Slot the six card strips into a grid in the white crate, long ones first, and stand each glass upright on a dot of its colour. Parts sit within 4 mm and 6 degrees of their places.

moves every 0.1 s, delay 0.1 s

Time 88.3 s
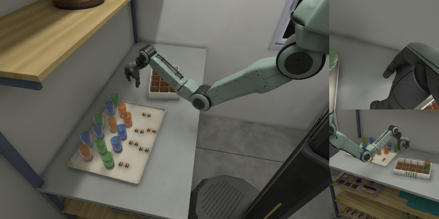C544 R455676486498600502432497573037t520518649i519594650m508552589r487548580e546650421

R467500458
R467500459
R468500459
R469499459
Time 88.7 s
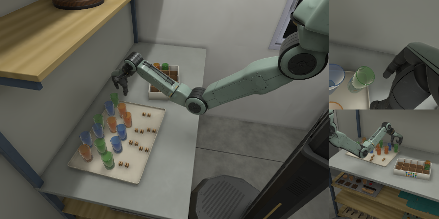C544 R440676468498600502432498573037t520518649i519594650m508552589r487548580e539647413

R473501464
R478502471
R487502483500500500500
R495500494
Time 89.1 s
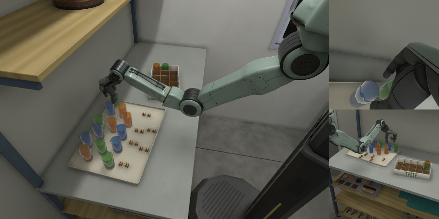C544 R428677452498600502432498573037t520518649i519594650m508552589r487548580e531643406

hold
hold
R501509500500499500500
R501518500
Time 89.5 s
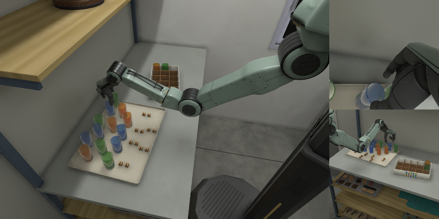C544 R426677450498600502432498573037t520518649i519594650m508552589r487548580e531642405

R501519500
R501514501t500502500i500498500
R501510500t500505500i500495500
R500507500i500495500
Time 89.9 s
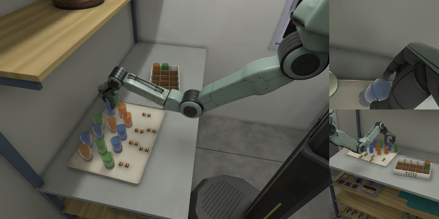C544 R427684450499600502431498573036t520518649i519594650m508552589r487548580e532644405

Rt500505500i500495500
Rt500504500i500494500
Rt500504500i500494500
Rt500499500i500498500
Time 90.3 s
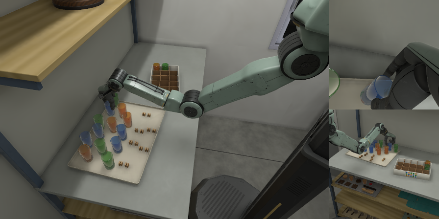C544 R426686450499600502431498573028t520523649i519588650m508552589r487548580e532644405

Rt500504499i500495499m500500499r500500499
Rt500509498i501491498m500500496r500500497
Rt501514497i502487497r500500496
Rt501513498m500500496
R500497500t501513498i502487498m500500496r500500496
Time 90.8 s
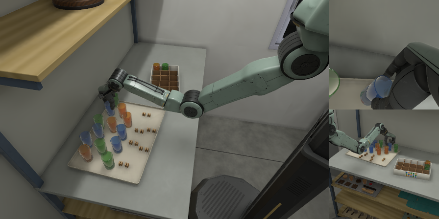C544 R426686450499600502431498573026t520524648i520586650m508552586r487548577e532644405

R500485500m500500496
R501470500500501500500i501488498m500500496r500500497
R503458503500504500500m500500496r500501497
R507453508500505500500
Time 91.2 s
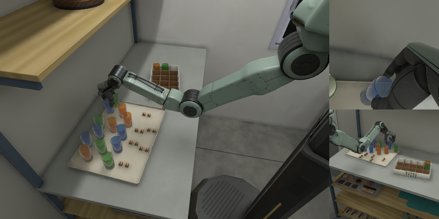C544 R427679450498600502432497573026t520525648i520586650m508552582r487548573e532643405

R516457517500506500500m500500497r500501497
R525467527500507499500t500513498m500501497r500501497
R531481535500506499500
R535492538500506499500
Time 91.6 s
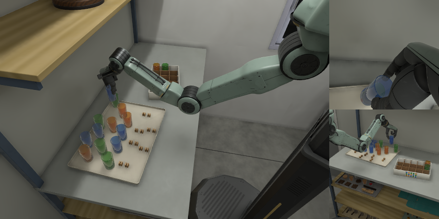C544 R433661457498600502439497579026t520525648i519586650m508553578r487550570e530641409

R537499540500506499500m500501499r500502499
R536500539500506500500
R536500539500507500500
R536500539500507499500
